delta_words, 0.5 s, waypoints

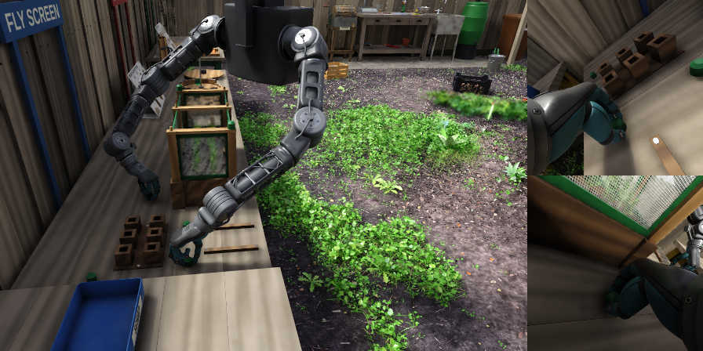R -421 741 1218, -1 100 -1, 93 0 -36, 17, tips 15 30 124, 24 62 125, 6 62 126, -10 40 65. L -213 739 854, 0 100 0, 99 0 13, 20, tips 15 -25 125, 24 -60 126, 7 -61 126, -10 -40 66. Base. Camera 1481, 1 47 88, 100 -2 0

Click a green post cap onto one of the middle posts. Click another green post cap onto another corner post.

R up 74 away 1 ccw 4 close 16t502526490i498488496m500486494r500500494 L up 2 near 1 close 19t502472491i498512495m498513494r500500495
